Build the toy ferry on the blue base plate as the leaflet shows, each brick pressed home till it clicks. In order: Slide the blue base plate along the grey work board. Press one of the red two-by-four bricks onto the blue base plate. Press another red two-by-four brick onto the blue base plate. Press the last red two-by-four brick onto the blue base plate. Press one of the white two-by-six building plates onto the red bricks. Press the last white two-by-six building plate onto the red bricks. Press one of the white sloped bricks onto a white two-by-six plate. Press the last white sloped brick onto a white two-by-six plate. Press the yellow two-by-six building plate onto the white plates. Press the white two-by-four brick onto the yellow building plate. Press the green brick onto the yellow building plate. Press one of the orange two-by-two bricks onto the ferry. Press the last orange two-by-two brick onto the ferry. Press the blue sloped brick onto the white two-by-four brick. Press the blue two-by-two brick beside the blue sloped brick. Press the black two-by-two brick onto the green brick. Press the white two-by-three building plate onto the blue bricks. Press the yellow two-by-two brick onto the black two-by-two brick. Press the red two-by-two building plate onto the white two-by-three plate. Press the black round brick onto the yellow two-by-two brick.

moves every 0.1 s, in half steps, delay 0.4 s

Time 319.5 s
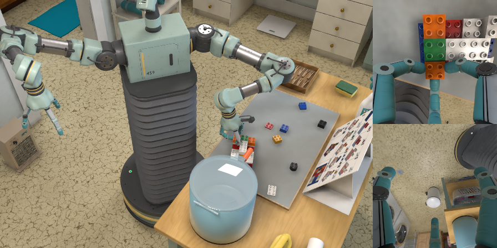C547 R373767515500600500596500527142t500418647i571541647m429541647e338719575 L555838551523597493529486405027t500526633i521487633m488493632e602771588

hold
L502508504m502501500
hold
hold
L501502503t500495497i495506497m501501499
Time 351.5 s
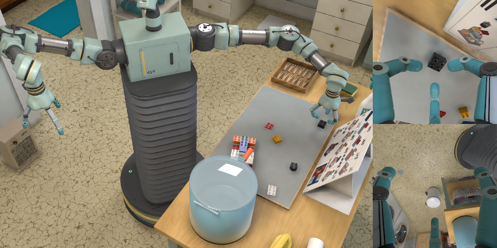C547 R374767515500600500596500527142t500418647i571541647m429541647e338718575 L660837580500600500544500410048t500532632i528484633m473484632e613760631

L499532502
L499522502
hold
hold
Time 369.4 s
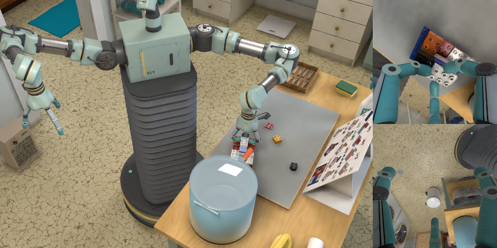C547 R374767515500600500596500527142t500418647i571541647m429541647e338719575 L564828541500600501575501433028t500525633i513492632m478486632e607760596

L501502503
L501504503
L501508503
hold
L501508503
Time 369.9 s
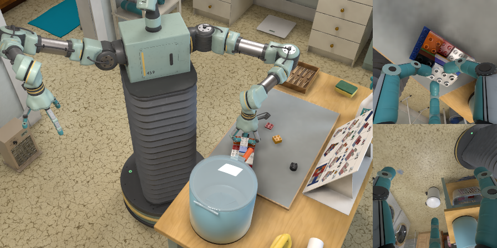C547 R374767515500600500596500527142t500418647i571541647m429541647e338719575 L563828542500600501575501433028t500525632i512492632m478487632e607760596

hold
hold
L501502503t500495498i499500501m505506497
L501496503t500499500i499500500m501501500
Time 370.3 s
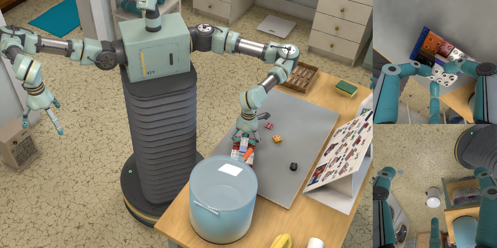C547 R373767515500600500596500527142t500418647i571541647m429541647e338719575 L563829542500600500575500433028t500525632i513493631m478487632e607760596

L499488504500500500500t500501500i501499500m499500500
L499476502t500503500i503499500m498499500
L499466494t500504500i504498500m496498500
L495464482t500506500i509495500m494497502
L490476454500502500500t500503500i511494501m497498500
L485490429498504499500m499500500
L489502439
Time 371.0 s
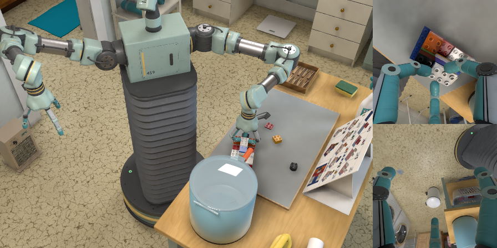C547 R374767515500600500596500527142t500418647i571541647m429541647e338719575 L563827541500600500575500433031t500527632i514492631m477486632e607759596

L493510464i503498501
L499512494
L501516506
L502520508
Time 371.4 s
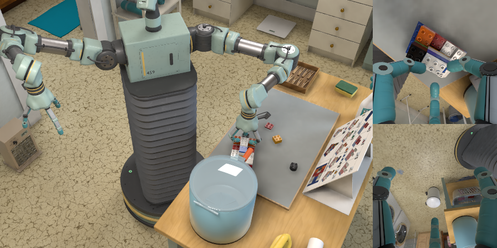C547 R373767515500600500596500527142t500418647i571541647m429541647e338719575 L562823533500600500574500432044t500531632i524486632m473484632e603758588

L502528504
L502534504
L502540504
L502534504i502499504
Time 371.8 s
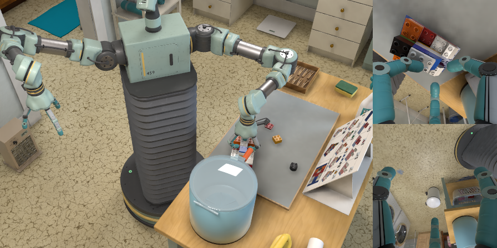C547 R373767515500600500596500527142t500418647i571541647m429541647e338719575 L561826531500600500573500432045t500531632i526485633m473485632e603759587

Li503498507
Li504497509
Li505496511
Li506496512
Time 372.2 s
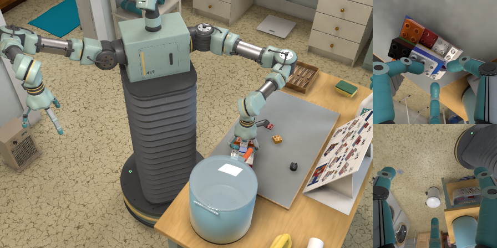C547 R373767515500600500596500527142t500418647i571541647m429541647e338719575 L561829531500600500574500432043t500531632i524486627m473485632e603761587

Li506495513
L503498499t500501500i509494513m499499500
L502450494i510493513
L512430501496498502500i511492513
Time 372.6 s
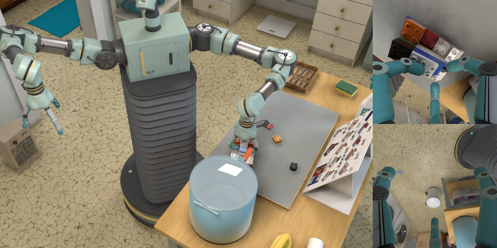C547 R373767515500600500596500527142t500418647i571541647m429541647e338719575 L561829532501600501574500432043t500531632i524487626m473485632e603761586

L530442520496494502500i510494507
L554476544497484501500i498501497
L579510561498474499500i494504493
L596528568500464500500i494504493
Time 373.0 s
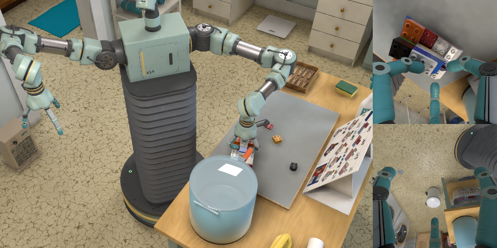C547 R373767515500600500596500527142t500418647i571541647m429541647e338719575 L561827531501600501573500432046t500531632i526485634m473484632e603760586

L605538569500458500500
L606542568500456500500i499501498
L606542568500454500500
L600542566500456500500
